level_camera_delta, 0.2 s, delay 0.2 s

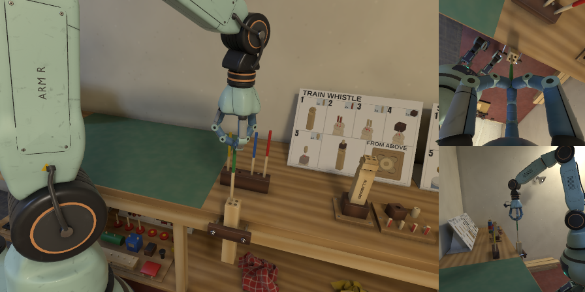R 52 291 557, 0 100 0, 93 0 -36, 3, tips 0 -11 132, 8 4 132, -8 4 132. Camera 525, 2 46 89, 100 -4 0

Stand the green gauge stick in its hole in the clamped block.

R500520501500500500508t500517487i478487478m523485473
